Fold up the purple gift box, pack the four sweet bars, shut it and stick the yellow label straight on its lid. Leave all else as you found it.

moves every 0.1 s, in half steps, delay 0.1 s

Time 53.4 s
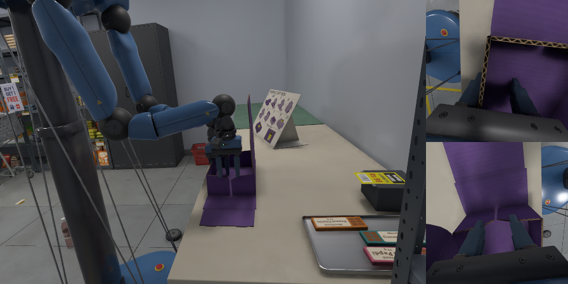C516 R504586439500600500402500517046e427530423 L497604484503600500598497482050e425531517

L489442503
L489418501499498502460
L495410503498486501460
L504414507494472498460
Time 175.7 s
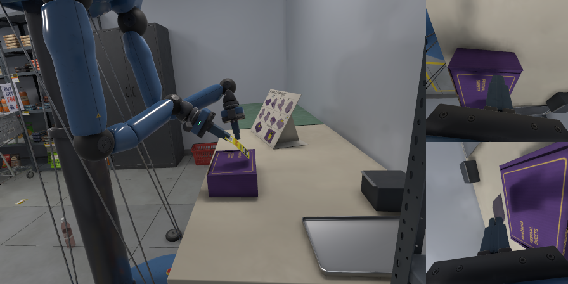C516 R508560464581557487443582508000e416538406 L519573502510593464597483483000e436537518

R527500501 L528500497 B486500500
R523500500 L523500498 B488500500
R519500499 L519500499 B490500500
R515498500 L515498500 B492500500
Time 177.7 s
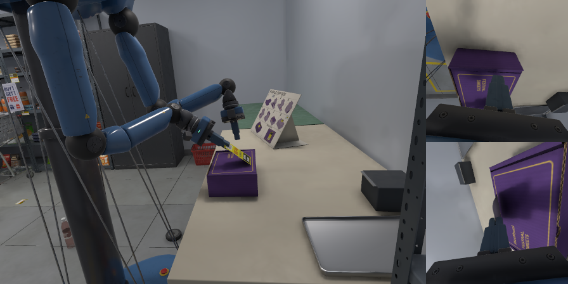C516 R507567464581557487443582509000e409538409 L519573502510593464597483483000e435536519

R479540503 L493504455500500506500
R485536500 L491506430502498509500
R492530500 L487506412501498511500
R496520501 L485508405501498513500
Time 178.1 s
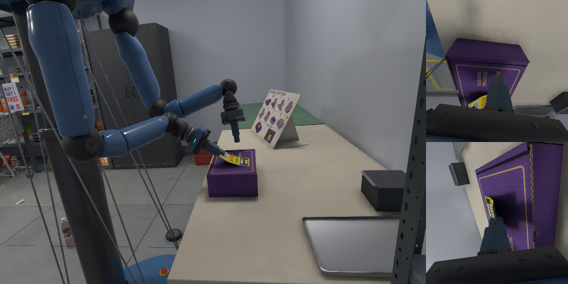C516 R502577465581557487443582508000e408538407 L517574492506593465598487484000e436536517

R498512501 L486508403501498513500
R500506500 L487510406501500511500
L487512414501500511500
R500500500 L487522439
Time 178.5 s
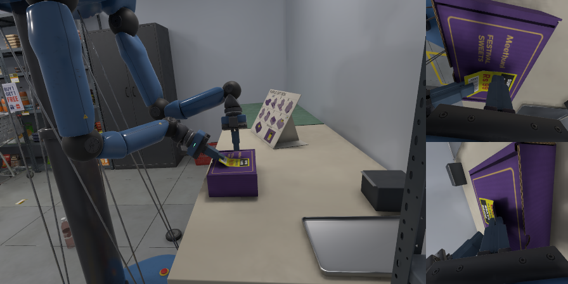C516 R501580465581557487443582508000e408538407 L515576474499594466599495485000e439535511

L489532464499500504500
L492530483
L496520493
L497510497
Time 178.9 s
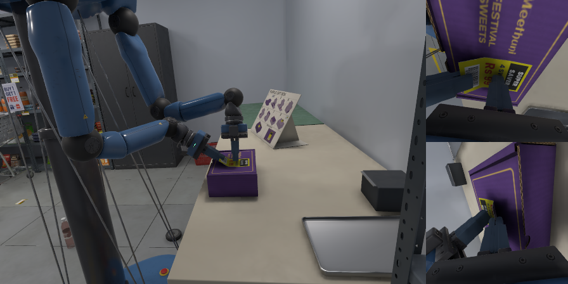C516 R501580465581557487443582508000e408538407 L512582461494594467599500485000e441534508

hold
hold
R501494502500500498520
hold
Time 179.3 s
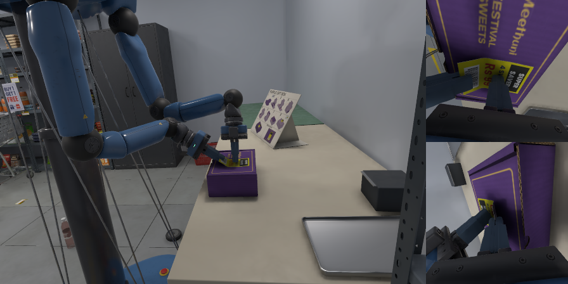C516 R501580465581558487443582509000e408538407 L512582461495594466599500485000e440534508

hold
hold
hold
hold
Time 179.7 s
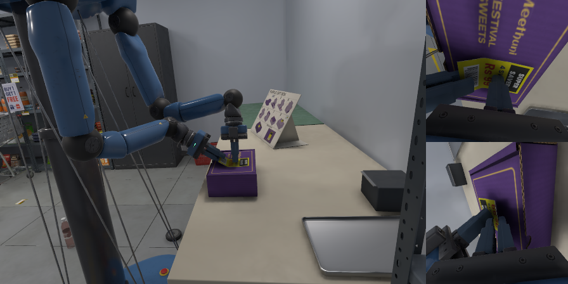C516 R502580465581557487443582509017e408538407 L512583461495594467599500485000e440534508

R496500499
R490494499
R482486497501500502540
R471476482506496510540
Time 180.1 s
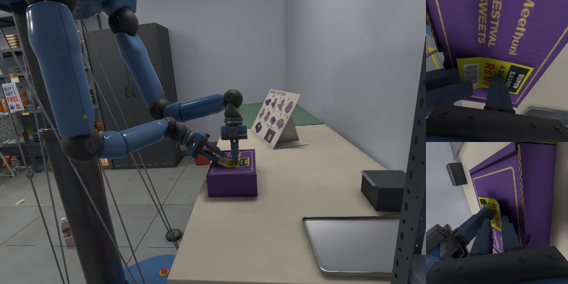C516 R501579465581557487444582509020e408538407 L512583461495594466599500485000e440534508

R468470463509492515540
R482472435514488518540 L502496499
R501476418518486519540 L509486496
R508478411518486517540 L531486493
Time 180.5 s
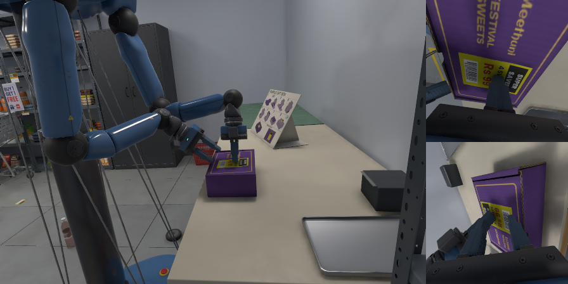C516 R495573457575566496435575511049e400537398 L512582461494594466599500485000e440534508

R509478416517486515534 L550496492
R508478420517486515500 L538508495
R508480421515486514500 L516516500
R505480431514488512500 L504514501
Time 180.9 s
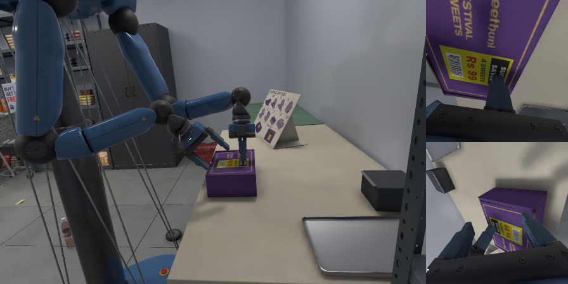C516 R497569438566574514425565513094e385534399 L519582459494594466599500484000e448531506

R504484443512490509500
R506490462509494506500 L498500501
L493486502
L472478505
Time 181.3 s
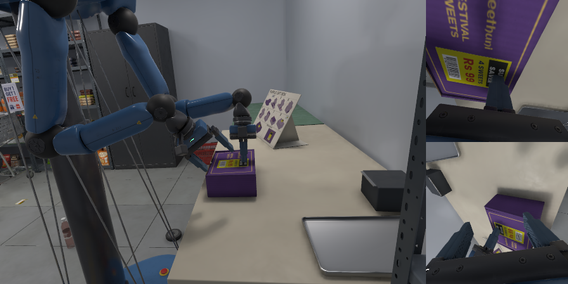C516 R497565426559576526419558513094e385534410 L520582460495594466599500485000e448531506

L437480511
L420490513
L421502511
L442516508
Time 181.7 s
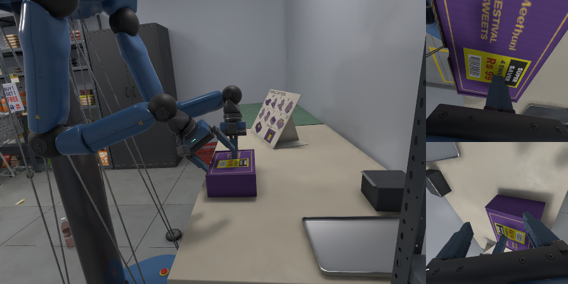C516 R498565426559577526419558513094e385535410 L509579461495594466599500485000e438535509

L472530505
L491528502
hold
hold
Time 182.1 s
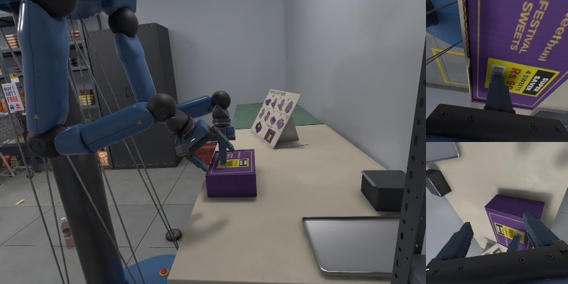C516 R498565426559577526419558513094e385534410 L501583463495594466599500485000e430537512

hold
L500484506500500500500
L504462517499500498540
L511456546498500485540
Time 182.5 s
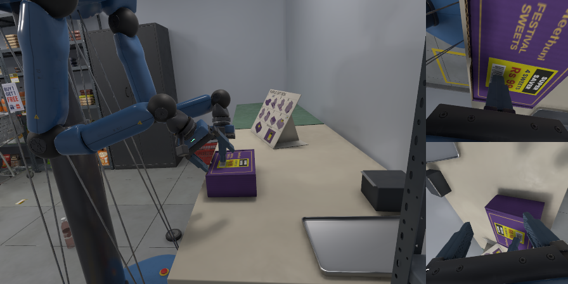C516 R498565426559577526419558513094e385535410 L501580464495594466599499485000e430537512

L515464578496500474540
L519470596494500467540
L520474598494500466540
L522478599495500464540
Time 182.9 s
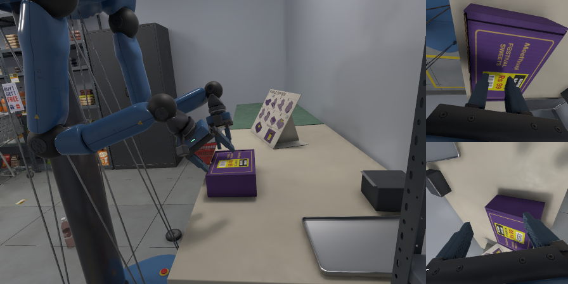C516 R498565426559577526419558513094e385535410 L504573481514592462597479485039e422538516

R500500498 L522478599497500464540
L522478599496498466533
L521478596496498466500
L516480581497500470500
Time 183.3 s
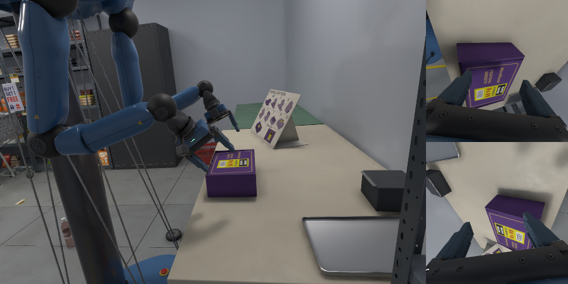C516 R498565426559577526419558513094e385534410 L509568500534585460589457486090e411538517

L511486561497500479500
L508492533499500487500
hold
hold
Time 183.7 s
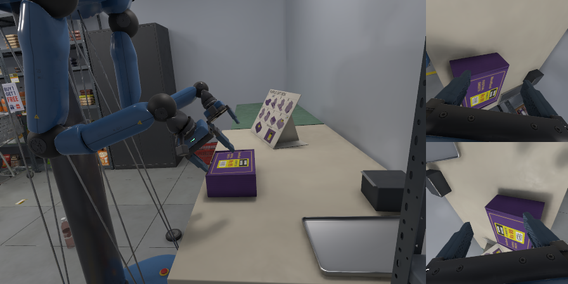C516 R498565426559577526419558513094e385534410 L511565513548577458581443487094e408538516

hold
hold
hold
hold
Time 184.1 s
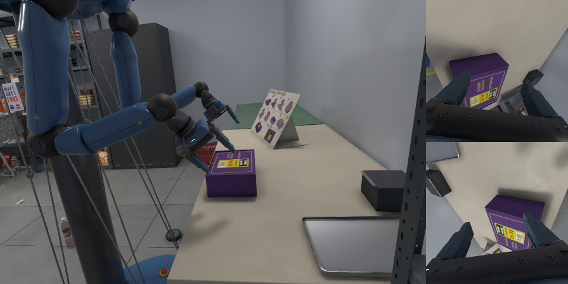C516 R498565426559577526419558513094e385534410 L511565513548577458581442487094e408538516

hold
hold
hold
hold
